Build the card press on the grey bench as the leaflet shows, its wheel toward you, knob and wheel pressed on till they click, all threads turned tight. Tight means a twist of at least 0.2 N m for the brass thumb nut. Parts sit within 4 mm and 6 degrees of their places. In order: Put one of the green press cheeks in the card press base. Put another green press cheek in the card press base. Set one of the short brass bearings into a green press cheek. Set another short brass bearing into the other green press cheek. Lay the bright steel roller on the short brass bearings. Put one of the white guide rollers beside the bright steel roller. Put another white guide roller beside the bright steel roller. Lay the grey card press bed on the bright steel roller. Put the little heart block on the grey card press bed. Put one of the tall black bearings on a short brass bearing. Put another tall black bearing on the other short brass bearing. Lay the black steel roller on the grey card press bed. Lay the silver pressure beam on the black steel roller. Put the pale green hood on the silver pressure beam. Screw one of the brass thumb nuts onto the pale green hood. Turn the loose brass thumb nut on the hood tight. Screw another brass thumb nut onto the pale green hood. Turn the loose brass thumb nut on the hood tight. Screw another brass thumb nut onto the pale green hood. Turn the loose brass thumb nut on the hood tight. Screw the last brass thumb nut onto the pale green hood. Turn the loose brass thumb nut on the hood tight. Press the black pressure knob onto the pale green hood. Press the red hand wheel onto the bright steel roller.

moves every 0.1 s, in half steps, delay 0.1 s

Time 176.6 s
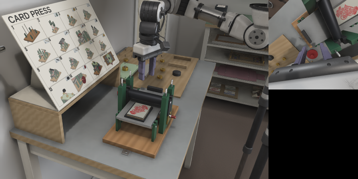C529 R516602463500600499428500431046e556549548

R504528594500538500500
R504526594500538500500
R505524590501536498500
R504524588501534498500e551518549
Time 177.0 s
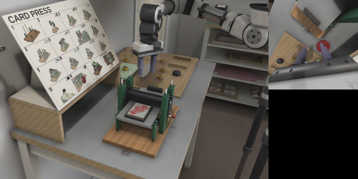C529 R517607483500600499411500454046e568551562

R505524584502534501500
R504524582502534501500
R505522578500532500500
R504520575500530500500
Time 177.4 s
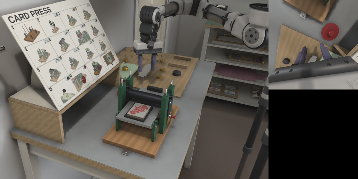C529 R518612501500600499403500477046e579555571

R505520572500528500500
R504520569501526498500
R504520569501528498500
R502518568502528501500
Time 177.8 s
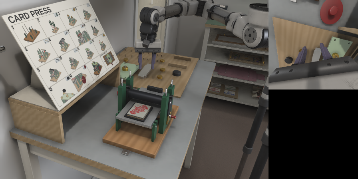C529 R518617516501600499400501497046e588556576

R503518566502528501500
R505518567500526500500
R505520567500526500500
R504520569500526500500
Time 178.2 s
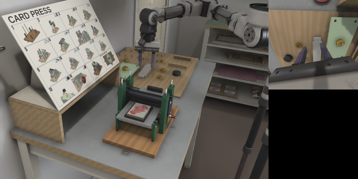C529 R519621530501600499401501517046e597558580

R505518567500528500500
R503514554500522500500
R502508526
R500502506
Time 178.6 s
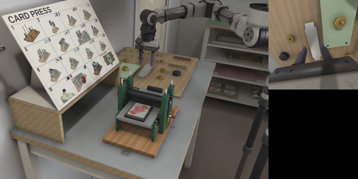C529 R519624542501600499406501533046e602559582

hold
hold
hold
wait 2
R500524500502500501500
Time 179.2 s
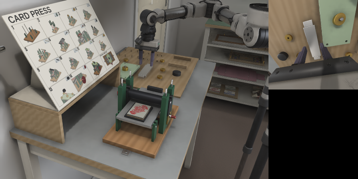C529 R519624542501600499406501533046e602559582

R501546503
R501548503
R500536500
R500520500
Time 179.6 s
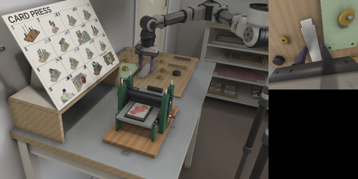C529 R520633542500600500406500533046e601563582

hold
hold
R500500500500500500480
hold
hold
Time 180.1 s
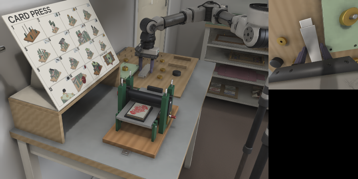C529 R520634542500600500406500533043e601564582

hold
hold
hold
R499478497500498500500
R498458489500494500500
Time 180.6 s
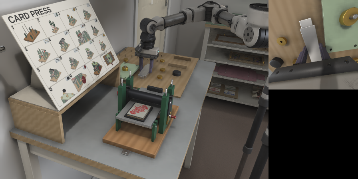C529 R520634542501600500406500533040e601563582

R498450457500482500500e485484495
R496452425500470500500
R494454405500464500500
R494452405500464500500
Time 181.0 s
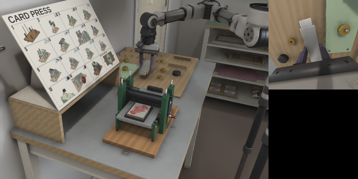C529 R519624532500600500402500518040e595559579

R496452406500462500500
R496454406500462500500
R494454405498462499500
R494454407498462499500
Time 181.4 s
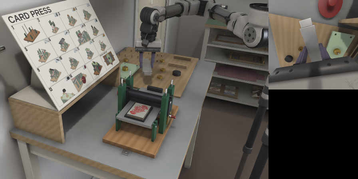C529 R518614512500600500400500491040e583554573

R494454405500462500500
R494454405500464500500
R494454405500464500500
R496454408498462499500
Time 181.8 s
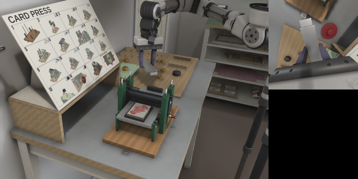C529 R517604492500600500407500464040e571549563

R496454408500462500500
R496454406500462500500
R494454405500462500500
R494454405498462499500
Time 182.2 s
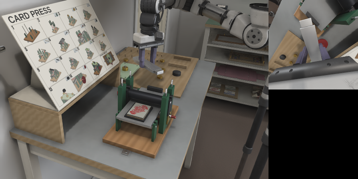C529 R517595472500600500420501440040e559545550

R496454406498464499500
R496456406499464502500
R496456406499462502500
R496460408500462500500
